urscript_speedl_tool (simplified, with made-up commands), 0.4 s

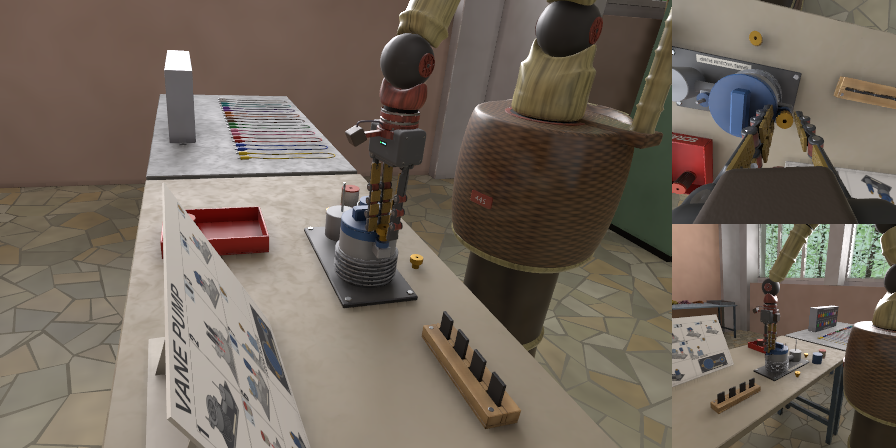R 115 362 777, 0 100 0, 50 0 -87, 34. Base. Camera 515, 3 43 90, 100 -7 0

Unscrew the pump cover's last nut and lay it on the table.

speedl(in_tool([0.000, 0.001, 0.000, 0.01, 0.00, 0.54]), a=5)
rq_move(189)
set_base([0.000, 0.000, 0.000])
